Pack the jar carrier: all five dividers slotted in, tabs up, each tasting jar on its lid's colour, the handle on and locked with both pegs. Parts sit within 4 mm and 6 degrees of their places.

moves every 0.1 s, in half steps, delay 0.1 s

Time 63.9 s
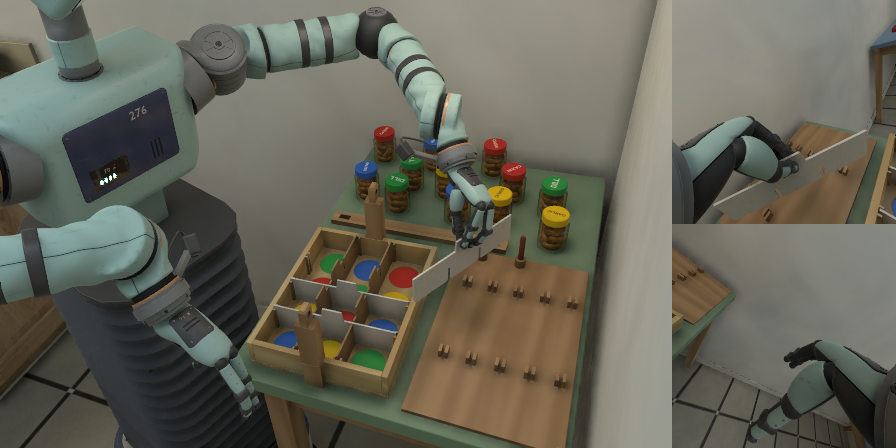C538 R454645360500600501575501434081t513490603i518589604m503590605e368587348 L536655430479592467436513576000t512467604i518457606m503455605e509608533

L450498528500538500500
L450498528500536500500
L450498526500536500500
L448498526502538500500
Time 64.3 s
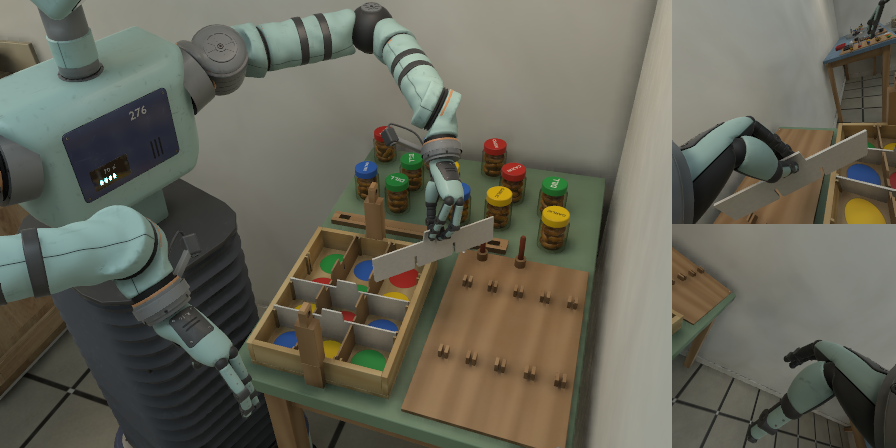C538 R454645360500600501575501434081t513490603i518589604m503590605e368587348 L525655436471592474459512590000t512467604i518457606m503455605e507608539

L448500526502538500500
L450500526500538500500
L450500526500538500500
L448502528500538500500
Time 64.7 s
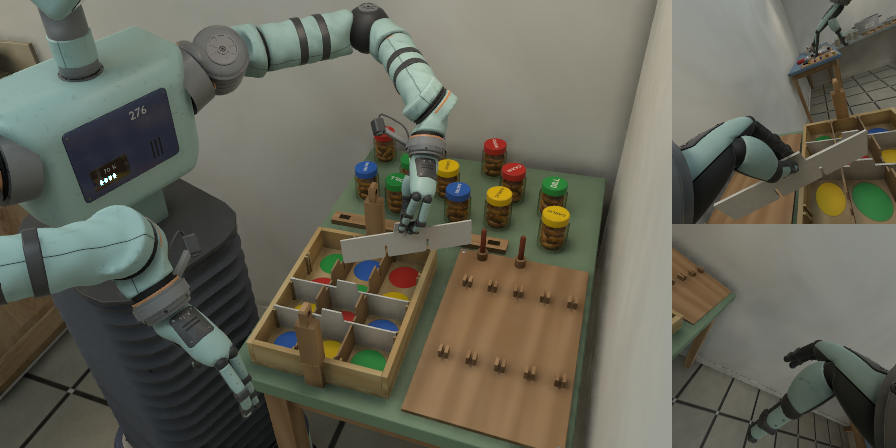C538 R454645360500600501575501434081t513490603i518589604m503590605e368587348 L514655442465592484486512598000t512467604i518457606m503455605e506610542

L450502528500536500500
L450504526502536500500
L450508526502536500500
L457522522500532502500
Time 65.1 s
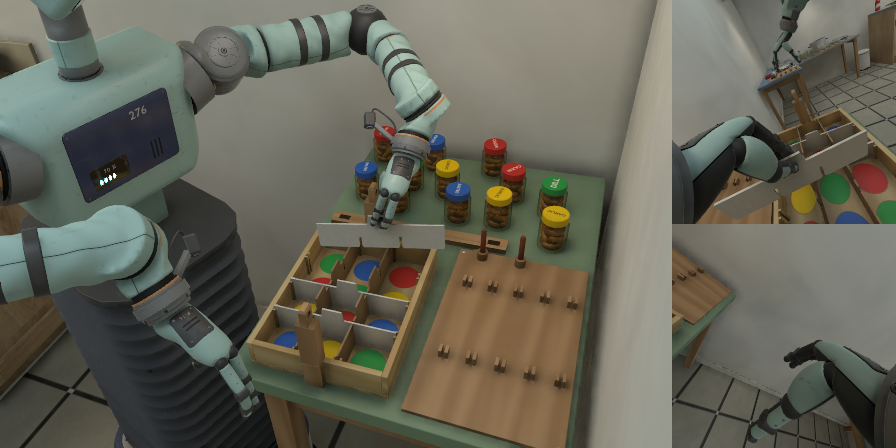C538 R454645360500600500575501434081t513490603i518589604m503590605e368587348 L503657449463593494514512598000t512467604i518457606m503455605e505611543

L464534517500524502500
L479536510502514500500
L492530503
L498516500e503506493
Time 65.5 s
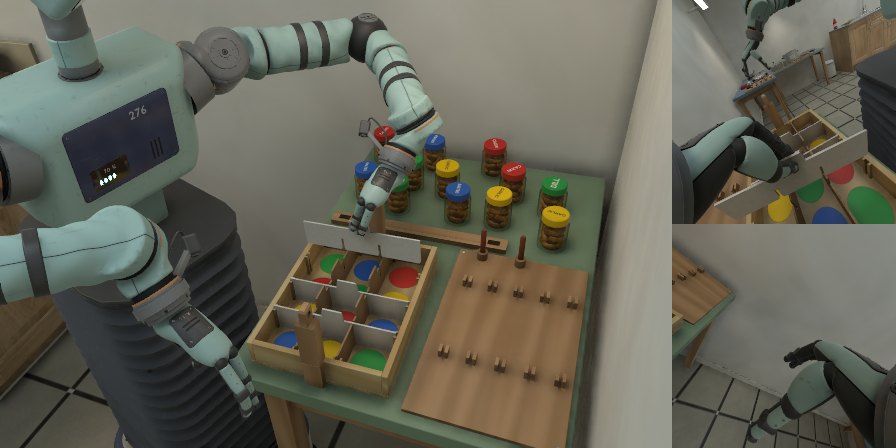C538 R454645360500600500575501434081t513490603i518589604m503590605e368587348 L496663452462593502532511594000t512467604i518457606m503455605e505616543

L498502500
hold
hold
hold
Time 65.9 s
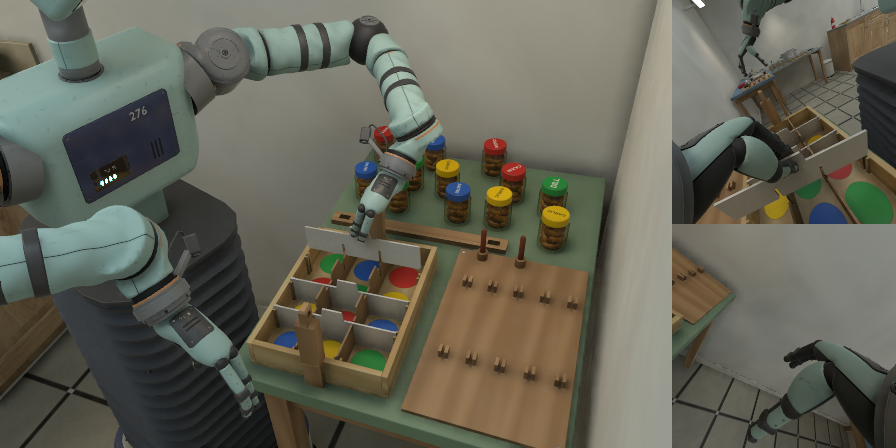C538 R454645360500600500575501434081t513490603i518589604m503590605e368587348 L496666452462593502532511594000t512467604i518457606m503455605e505616542

L496504501498494500500
L496512499498490500500
L496516501498492498500
L494516501
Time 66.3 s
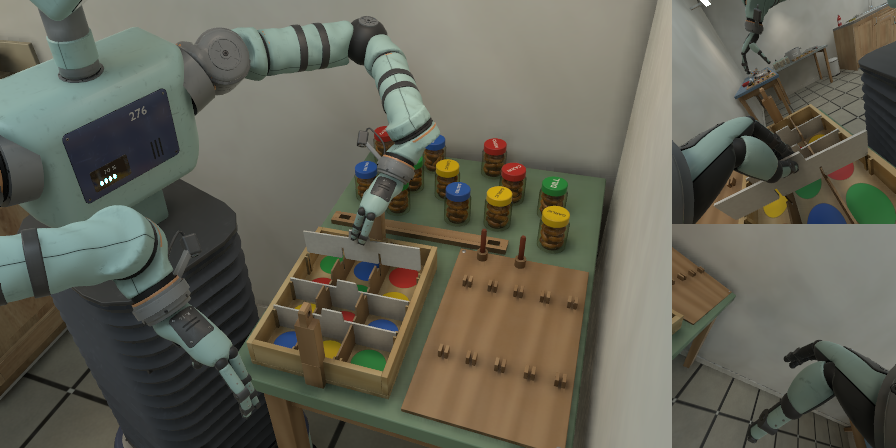C538 R454645360500600500575501434081t513490603i518589604m503590605e368587348 L496668452462593499528512595000t512467604i518457606m503455605e505617543

L491512504500500498500
L489506504
L494508503501500504500
L500514500504500509500
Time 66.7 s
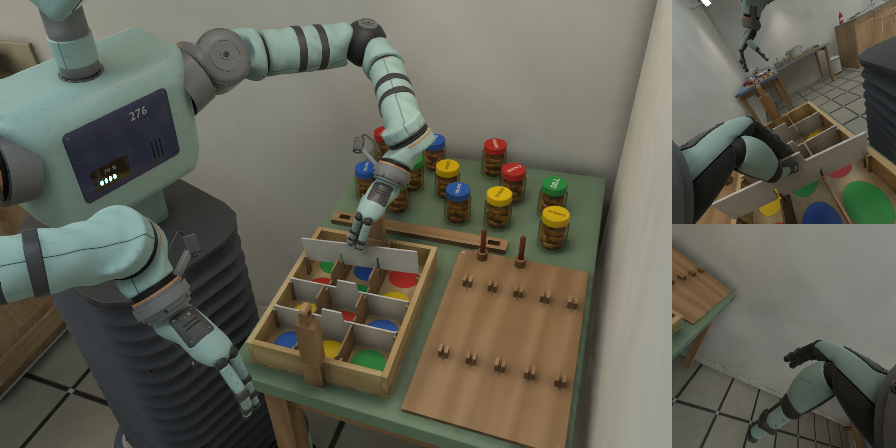C538 R454645360500600500575501434081t513490603i518589604m503590605e368587348 L494671453463593499527512595000t512467604i518457606m503455605e504618544

L504522497506500511500
L504526497504500511500
L500516500
L498502500500500502500
